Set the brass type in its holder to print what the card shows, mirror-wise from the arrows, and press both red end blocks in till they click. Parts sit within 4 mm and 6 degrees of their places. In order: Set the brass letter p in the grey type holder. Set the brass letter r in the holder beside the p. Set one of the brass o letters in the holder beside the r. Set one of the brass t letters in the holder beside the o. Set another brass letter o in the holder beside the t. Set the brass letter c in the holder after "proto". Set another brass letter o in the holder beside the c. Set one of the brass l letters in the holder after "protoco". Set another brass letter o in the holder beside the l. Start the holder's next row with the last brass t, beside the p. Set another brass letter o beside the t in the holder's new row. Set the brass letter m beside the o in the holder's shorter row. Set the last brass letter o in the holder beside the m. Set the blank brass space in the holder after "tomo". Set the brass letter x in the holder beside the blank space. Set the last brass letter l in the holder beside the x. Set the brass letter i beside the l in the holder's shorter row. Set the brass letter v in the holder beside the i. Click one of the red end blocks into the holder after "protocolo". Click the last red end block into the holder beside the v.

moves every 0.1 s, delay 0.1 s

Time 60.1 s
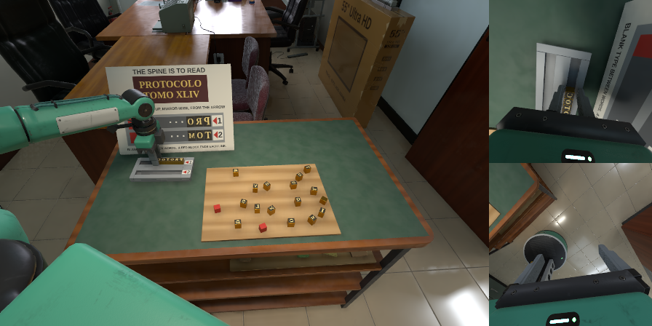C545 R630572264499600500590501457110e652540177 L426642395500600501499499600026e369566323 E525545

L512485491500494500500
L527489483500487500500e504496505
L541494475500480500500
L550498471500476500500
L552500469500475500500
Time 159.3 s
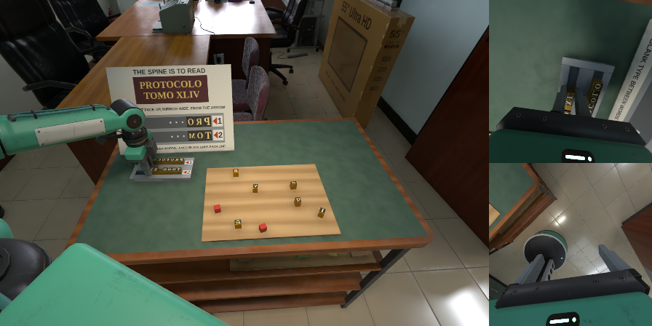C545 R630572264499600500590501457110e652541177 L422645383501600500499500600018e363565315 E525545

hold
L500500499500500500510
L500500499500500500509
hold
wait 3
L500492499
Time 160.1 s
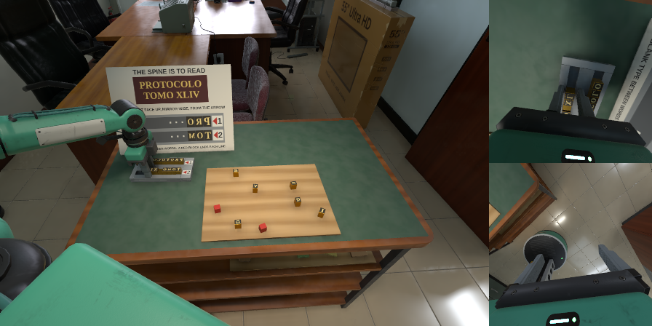C545 R630572264499600500590501457110e652541177 L422645383501600500499500600026e363566315 E525545

L501486499
L506483498
L515485495500501500500
L533490490500504500500e509501513
L550495485500506500500e515502521
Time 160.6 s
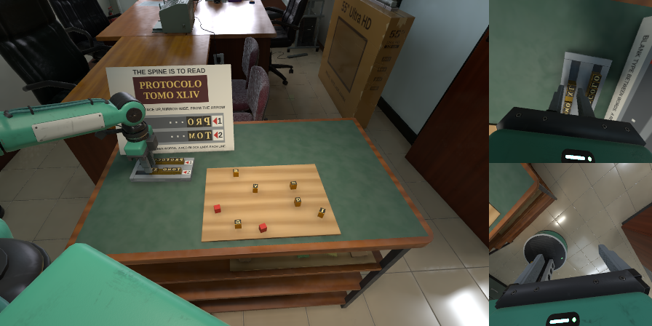C545 R631572264499600500590501457110e652541177 L427639382501600500500500600026e364565317 E525545

L559498482500506500500
L563499480500507500500
L564500479500507500500
L564500480500507500500
L564499481500507499500
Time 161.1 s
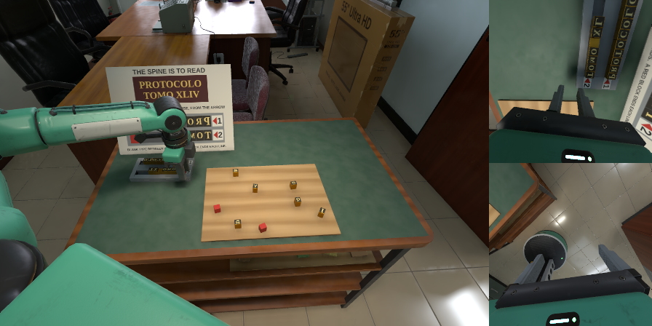C545 R630572264499600500590501457110e652540177 L461638372500600500513500599026e379570334 E525545

L564499480500507499500e546508533
L563500480500507500500
L564500480500507500500
L564500480500507500500
L564500480500507499500e560507522
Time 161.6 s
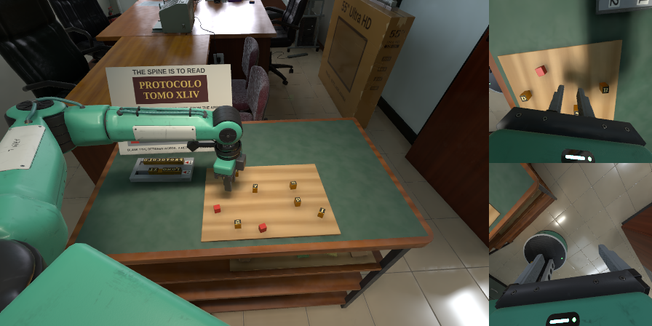C545 R630572264499600500590501457110e652541177 L493638362500600500525500597026e401574348 E525545

L564500480500507499500
L563499480501507499500
L563499480501507499500
L562499481500507500500e564503505
L560500482500507500500e562500501
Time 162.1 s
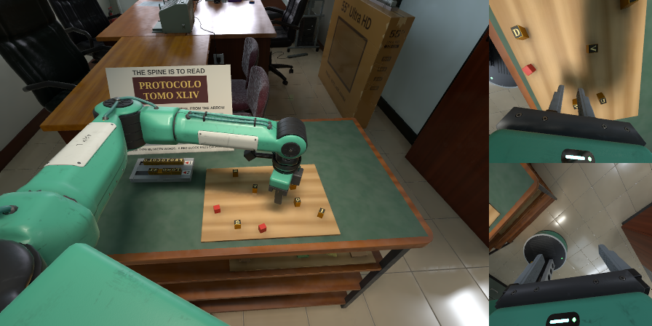C545 R630573264499600500590501457110e652541176 L532639350500600500539500592026e443579357 E525545

L554500484500507499500
L536499488
L518499493501502499500
L506499498
hold
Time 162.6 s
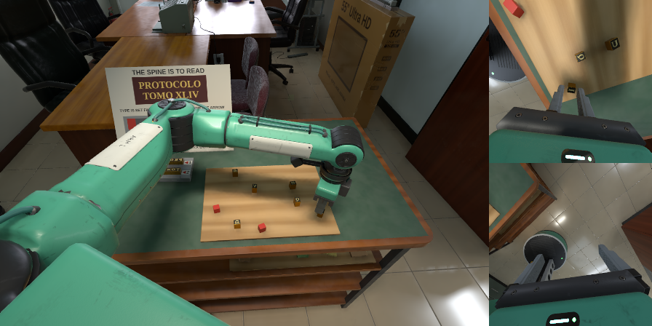C545 R630573264499600500590501457110e651541177 L553639343500600500547500588026e461579356 E525545

L499499500
hold
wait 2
L498499500
L497499500
hold
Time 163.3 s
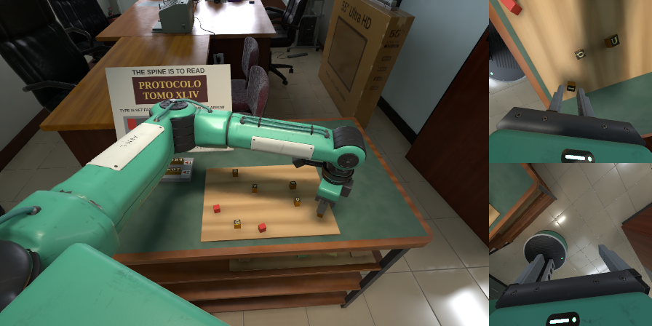C545 R630573264499600500590501457110e651541177 L553639344500600500547499588026e460579356 E525545

hold
hold
L499507501
L499515502499499500500
L498516501
L498512500
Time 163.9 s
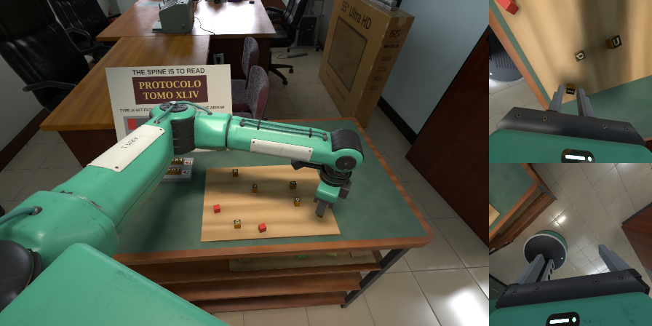C545 R630573264499600500590501457110e651541177 L553643344500600499546500589026e460582355 E525545

L499506500
hold
L499499499
L499499499501500500486
hold
